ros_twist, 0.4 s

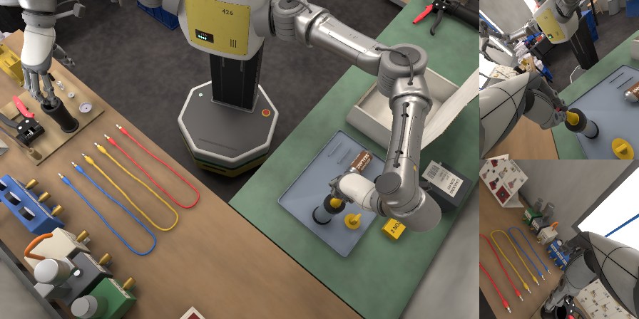R 542 -280 358, 0 0 -100, 100 0 0, 104, tips 9 -10 133, 25 112 135, 7 113 135, -11 113 131. L 570 508 232, -1 -2 -100, 48 88 -2, 1, tips 17 -39 134, 26 -52 135, 6 -60 135, -12 -47 60. Base. Camera 914 295 1057, -40 -9 -91, -29 96 3

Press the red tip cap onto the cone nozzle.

right_twist: {linear: {x: 0.000, y: 0.000, z: 0.000}, angular: {x: 0.00, y: 0.00, z: 0.00}}
right_gripper: {position: 0.104}
right_thumb: {thumb_x: 0.000, thumb_y: 0.000, thumb_z: 0.000}
right_index: {index_x: 0.000, index_y: 0.000, index_z: 0.000}
right_middle: {middle_x: 0.000, middle_y: 0.000, middle_z: 0.000}
right_ring: {ring_x: 0.000, ring_y: 0.000, ring_z: 0.000}
left_twist: {linear: {x: 0.000, y: -0.003, z: 0.004}, angular: {x: 0.00, y: 0.00, z: 0.00}}
left_gripper: {position: 0.001}
left_thumb: {thumb_x: 0.007, thumb_y: 0.050, thumb_z: 0.018}
left_index: {index_x: 0.005, index_y: -0.018, index_z: 0.007}
left_middle: {middle_x: -0.001, middle_y: -0.034, middle_z: 0.018}
left_ring: {ring_x: 0.000, ring_y: 0.000, ring_z: 0.000}
cmd_vel: {linear: {x: 0.000, y: 0.000}, angular: {z: 0.000}}
